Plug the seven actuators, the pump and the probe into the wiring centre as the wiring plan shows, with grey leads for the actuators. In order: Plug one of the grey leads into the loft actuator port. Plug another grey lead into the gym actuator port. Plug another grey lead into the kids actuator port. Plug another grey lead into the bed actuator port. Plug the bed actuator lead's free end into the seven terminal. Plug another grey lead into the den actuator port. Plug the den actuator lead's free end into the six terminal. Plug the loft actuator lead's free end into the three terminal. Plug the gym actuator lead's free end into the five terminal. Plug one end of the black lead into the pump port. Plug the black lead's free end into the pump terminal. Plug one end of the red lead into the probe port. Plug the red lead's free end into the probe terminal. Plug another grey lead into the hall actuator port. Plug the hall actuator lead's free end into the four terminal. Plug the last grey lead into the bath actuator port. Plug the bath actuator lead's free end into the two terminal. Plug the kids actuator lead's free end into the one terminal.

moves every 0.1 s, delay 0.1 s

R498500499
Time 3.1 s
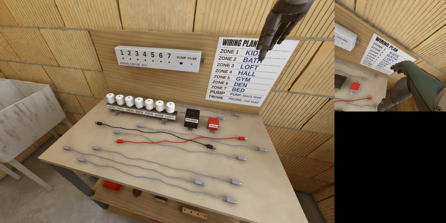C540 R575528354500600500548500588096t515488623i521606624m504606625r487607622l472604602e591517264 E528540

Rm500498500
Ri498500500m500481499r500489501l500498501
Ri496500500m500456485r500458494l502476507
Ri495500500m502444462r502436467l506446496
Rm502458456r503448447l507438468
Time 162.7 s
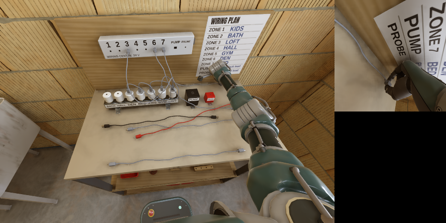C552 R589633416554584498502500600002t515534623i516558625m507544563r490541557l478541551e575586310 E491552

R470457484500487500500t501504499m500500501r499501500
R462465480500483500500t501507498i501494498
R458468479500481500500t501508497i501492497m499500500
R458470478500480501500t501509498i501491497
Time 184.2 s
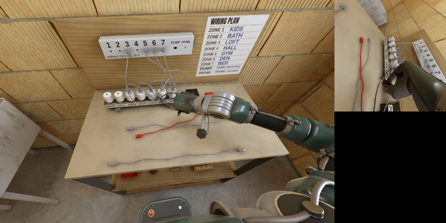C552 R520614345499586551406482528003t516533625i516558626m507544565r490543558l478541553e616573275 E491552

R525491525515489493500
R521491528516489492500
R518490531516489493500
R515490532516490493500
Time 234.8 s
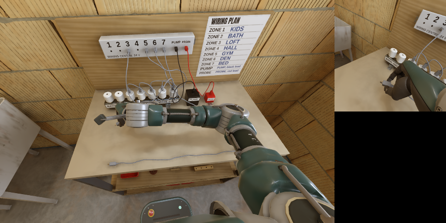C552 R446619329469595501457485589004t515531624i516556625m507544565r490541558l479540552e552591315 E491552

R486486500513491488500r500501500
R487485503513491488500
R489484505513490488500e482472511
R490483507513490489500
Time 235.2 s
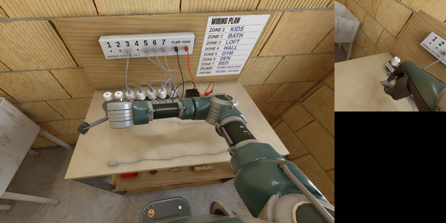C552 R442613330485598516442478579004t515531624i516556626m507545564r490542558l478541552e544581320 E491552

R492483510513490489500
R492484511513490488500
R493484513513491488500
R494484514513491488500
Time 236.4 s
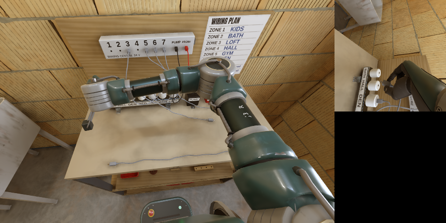C552 R437595352513573567407485534004t516531624i516556626m507545564r490542558l478541552e535554324 E491552

R500501521513491489500
R500505522513491489500
R499513523510492491500
R498522524507494493500
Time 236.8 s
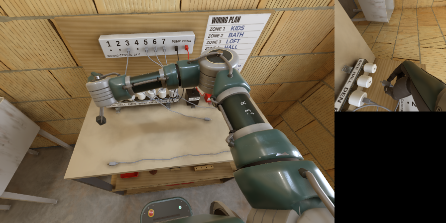C552 R437597363514557581402497518004t516531624i516556626m507545564r490542558l478541552e535553324 E491552

R498526520504497497500
R498524514502499499500e497513499
R499515506e497507499
hold
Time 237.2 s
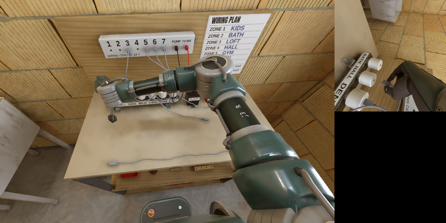C552 R436608370513553584401500516004t516531624i516556626m507545564r490542558l478541552e533559324 E491552

hold
hold
hold
hold
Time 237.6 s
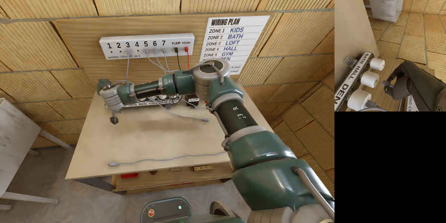C552 R436608370513553584401500516004t516531624i516556626m507545564r490542558l478541552e533559324 E491552

R500503500501500498500
R500506500501500497500
R500508499501500498500
R500508499
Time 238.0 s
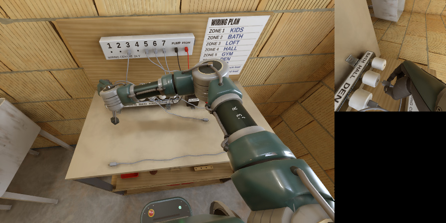C552 R437610370514552584401502516004t516531624i516556626m507545564r490542558l478541552e533560324 E491552

R501508499
R501507499
hold
R501503500t500508498i501493498
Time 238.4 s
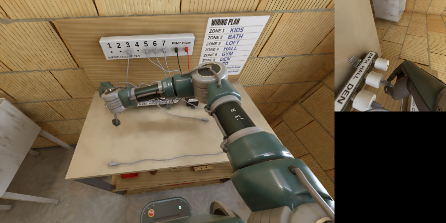C552 R437613370514552584401502515004t515531624i516556626m507545564r490542558l478541552e533562324 E491552

R501502500t501510497i502492497r500501499
Rt501511497i501490497m500500499l500501499
Rt502512496i502488496
Ri502487495r499500499
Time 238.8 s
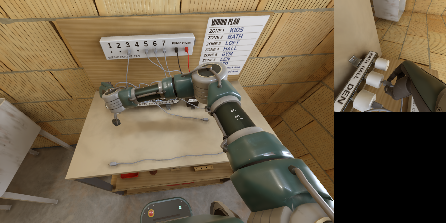C552 R437613371514552584401502515003t515533624i516557626m507545564r490543557l478542552e533562324 E491552

R501502499t502516494i503483493m500500499
R501505499t502517494i503482492
R502507499i503482493
hold
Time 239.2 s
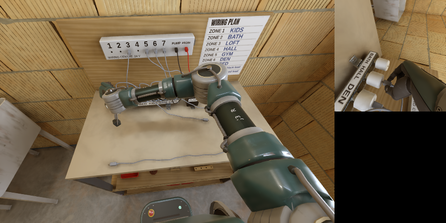C552 R437613371514551585401502515002t514534623i516557626m507545563r489543556l478542551e533563324 E491552

Rt503516495
hold
hold
R501502500t502510497i502487496
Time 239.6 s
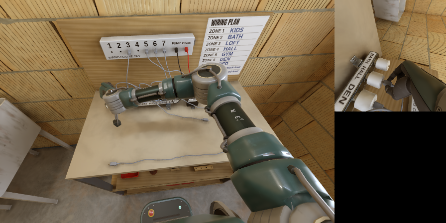C552 R437613371514551585401502515002t514534623i516557626m507545563r489543556l478542551e533563324 E491552

R500500499t501502499i501497499
Rt500499500i500501500
R500500499t500499500i500501500
R501495499t500498500i500502500
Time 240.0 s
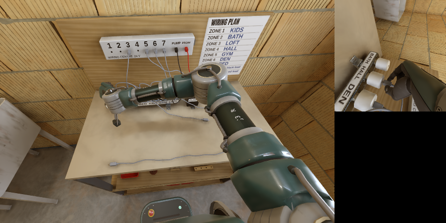C552 R437613370514552584401502515005t514532624i516559626m507545563r489543556l478542551e533562324 E491552

R501490500t500498500i500502500
R501487500t500496500i499504499
R501487500t500498500e501490501
Rt500501500m500500501r500500501l500500501e500492501
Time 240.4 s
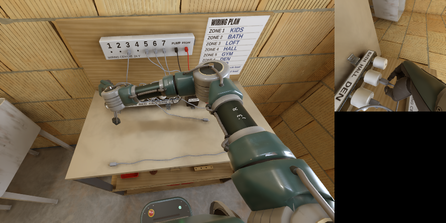C552 R438609371514552584401502516010t514529624i515563625m507545563r489543556l478542551e534559324 E491552

R500497499t501501500i500503500m500499505r500500502l500498504
Rt501500500i500502500m500499504r500498506l500499503
Rt501499501i500501500m500499507r500499504l501498505
Rt500501501i500497500m499500508r500498507l501499505
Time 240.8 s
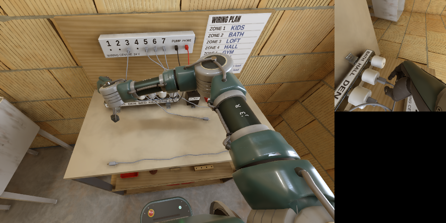C552 R438606371514552584401502516010t515529624i515565625m507544569r490541562l478540556e534556324 E491552

Rt500503501i500495500
R500500500t500505500
Rt500505500i501495500m500500501
Rt500505500i501495500
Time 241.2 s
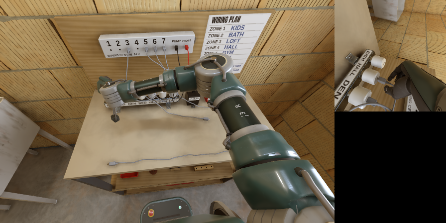C552 R438606371514552584401502516004t515534625i516561625m506544574r490540566l478539559e534556324 E491552

Rt500505500i501495500
Rt500505500i500495500
R500502498t500505500i500495500
R500504498t500501499i500498499
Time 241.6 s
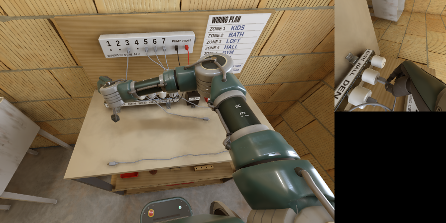C552 R438606371514552584401502516000t515538625i516556626m506544574r490540566l478539559e534556324 E491552

R501508499t501509497i502490497m500500499r500500499
R502511500t502516494i503483494m500500497r500500497l501500497
R503513500t503520493i504479492
R503515500m500500497r500500497
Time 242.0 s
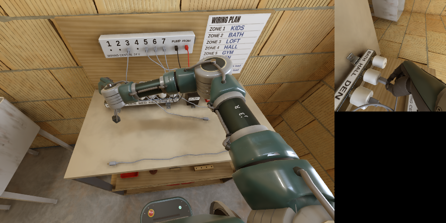C552 R438608372514551585401501515000t514540624i516556626m506544572r490540564l479539557e534558325 E491552

R503514500m500500497r500500497l501500498
Rm500500497l501500498
Rm500500497r500500497l500500498
Rm500500497r500501497l500500498
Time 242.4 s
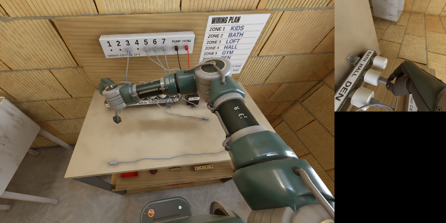C552 R438608372513551585401500515000t513541624i516557626m506544568r490540561l479540555e534559325 E491552

R503512500i504479492r500500498
R501507500t503509496i503486494m500500501r500500501l501500500
R500502499t502495500i500500498m500499504r500500504l501500504
R500501499t502486501i500509499m500498505r500500504l500499504
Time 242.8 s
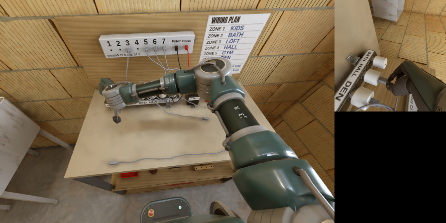C552 R438608372514551585401501515000t514540624i516557626m506544569r490540561l479539555e534559325 E491552

Rt501485501i499511500m500498504
Ri499512500m500500502r500500502l500500502
Rt500495500i499506500m500501502r500500502
Rt500499500i500501500r500500502l501500502
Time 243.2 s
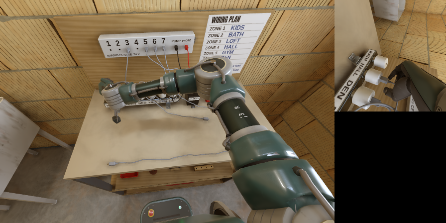C552 R438608371514552584401502516015t515526625i515569625m506543573r490540564l479539558e534558324 E491552

R499499499i500498500r500500502
R499498497t500498500i500499500m500501501l500500501
R498489489i500501500
R496478479500501500500i500501500e496484501
R496466473500503501500
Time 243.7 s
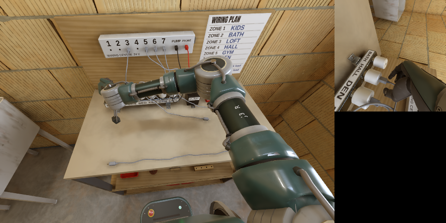C552 R438606368514552584401502516017t515524625i515569626m506544574r490540566l479539560e534555324 E491552

R497458472499507502500
R500453475499512503500
R504452478498515504500e486474496
R514462479498517504500
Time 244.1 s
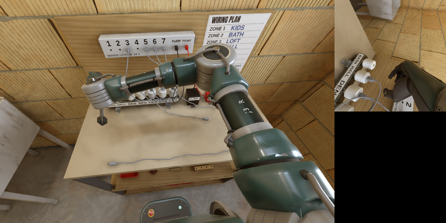C552 R438586357524554580405498530018t515524625i515569626m506544574r490540566l479539560e530545323 E491552

R526474481498518505500
R537489482498519505500
R544499485498519505500
R548508485498519505500
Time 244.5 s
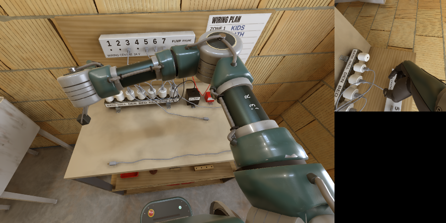C552 R450579350538558572414493551018t515524625i515569626m506544574r490540566l479539560e533543323 E491552

R550513486498519505500e523509503
R551516487498518505500e525510502
R551518488498517505500e528506501
R550520489498516504500e525493498
